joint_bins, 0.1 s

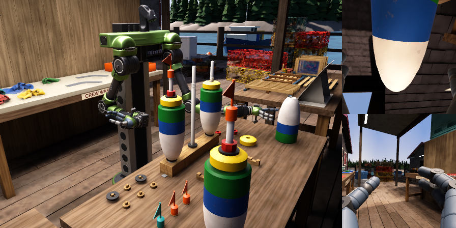R joints 1 -43 135 -102 -74 160, 173 -442 231, -39 -84 38, -87 47 13, 63, tips 0 -41 146, 12 39 146, -12 40 147. L joints 2 21 78 -81 -46 -13, 807 344 163, 99 14 0, -14 99 0, 126, tips 0 88 137, 12 -87 139, -12 -87 139. Torso joints 438. Base. Camera 1269 -1271 726, -59 73 -34, 78 63 -1

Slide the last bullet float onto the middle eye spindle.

128 128 128 128 128 128 127 128 128 128 128 128 128 128 128 128 128 131 122 125 129 132 255 128 128 128 128 128 128 128 128 128 128 128 128 128
